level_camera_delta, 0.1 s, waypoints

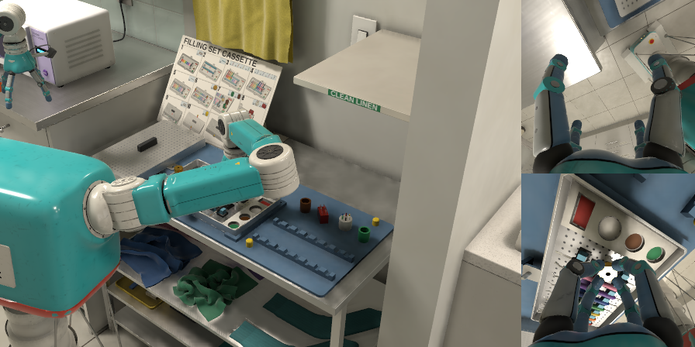R -65 978 1398, 0 100 0, -83 0 -56, 19, tips 0 -16 123, 16 0 123, 0 16 123, -16 0 123. L -650 779 1601, 0 100 0, 94 0 -35, 126, tips 0 73 123, 73 0 123, 0 -73 123, -73 0 123. Base. Camera 1789, 0 55 84, 100 0 0

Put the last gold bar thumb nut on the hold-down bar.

R499500500501579501486t500513494i484500492m498482491r516500492 L500499500500500500500 B499500500
